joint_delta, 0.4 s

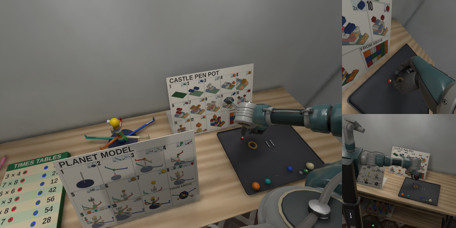R joints 56 84 -94 102 40 -72 126, 368 -529 70, -2 0 -100, 6 -100 0, 17, tips 15 31 124, 24 63 126, 6 63 125, -10 40 66, -21 39 60. Torso joints 750. Base. Head -24 50. Camera 122 -38 707, 59 -26 -77, -41 -91 0

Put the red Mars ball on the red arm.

R496495498495496504505499t500500500i500500500m499500499r500500500l500500500 B500500500
